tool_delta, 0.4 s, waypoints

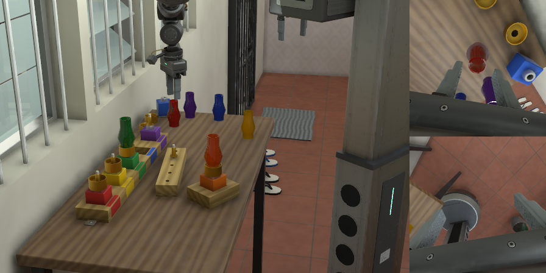R 321 454 2159, 0 100 0, 76 0 65, 110. L -109 596 1898, 0 100 0, -45 0 89, 48. Base. Camera 1511, 0 37 93, 100 1 0

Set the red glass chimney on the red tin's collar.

R500499500 L503499534500500500500 B500500500
